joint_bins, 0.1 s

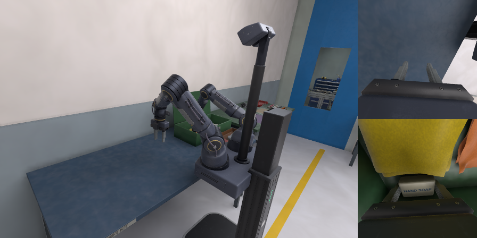R joints -21 69 -50 84 29 57 -26, 476 -249 831, -27 0 -96, 0 -100 0, 85. L joints 48 23 53 113 -44 62 -52, 393 270 1012, 0 0 -100, -98 -17 0, 50. Torso joints 569. Base. Camera -420 956 1523, 65 -68 -33, -71 -71 6

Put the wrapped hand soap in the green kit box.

128 128 128 128 128 128 128 231 128 128 128 128 128 128 128 115 128 128 128 128
